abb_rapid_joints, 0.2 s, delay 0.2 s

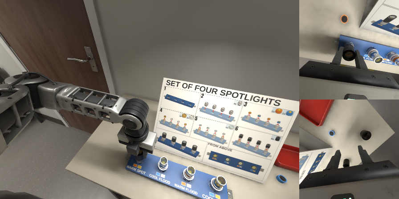R joints 85 98 -98 124 -97 78 -110, 289 -410 112, 0 0 -100, -68 -73 0, 54. L joints 72 40 -94 129 70 -87 87, 298 110 75, 0 0 -100, -5 -100 0, 35. Torso joints 428. Base. Camera 120 22 508, 71 20 -67, 27 -96 0
T_ROB_R: MoveAbsJ [84.6,97.8,-98.2,124.0,-97.1,78.3,-110.2], vmax, fine, tool0;
T_ROB_R: g_MoveTo 54.1;
T_ROB_L: MoveAbsJ [72.2,39.8,-94.0,128.6,69.9,-86.6,86.7], vmax, fine, tool0;
T_ROB_L: g_MoveTo 35.1;
Set_torso [428.5];
Set_base [0.0,0.0,0.0];

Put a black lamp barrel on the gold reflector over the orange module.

T_ROB_L: MoveAbsJ [72.0,39.8,-94.2,128.5,69.6,-86.5,86.7], vmax, fine, tool0;
T_ROB_L: g_MoveTo 55.4;
Set_base [0.1,-0.1,0.0];
